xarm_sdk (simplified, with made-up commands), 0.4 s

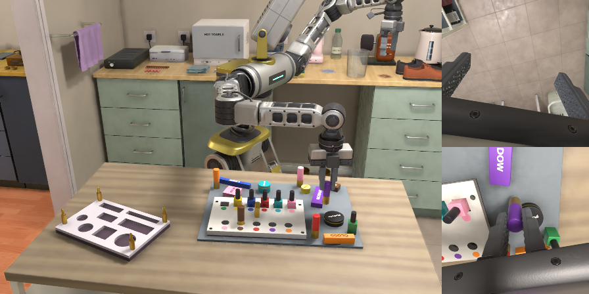R 505 -369 100, 0 0 -100, 80 60 0, 18. L 381 398 326, 0 0 -100, 0 100 0, 110. Base. Camera 964 -1427 738, -57 71 -42, 79 61 -2
right.set_servo_cartesian([505.4, -368.8, 100.5, -179.9, 0.1, 127.0])
right.set_gripper_position(142)
left.set_servo_cartesian([381.1, 398.2, 325.9, -180.0, 0.0, -179.9])
left.set_gripper_position(850)
base.move(0.0, 0.0, 0.0)

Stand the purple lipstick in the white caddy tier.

right.set_servo_cartesian([464.2, -452.3, 108.8, -179.9, 0.0, 127.0])
right.set_gripper_position(110)
left.set_servo_cartesian([380.9, 397.9, 326.1, -180.0, 0.1, -179.9])
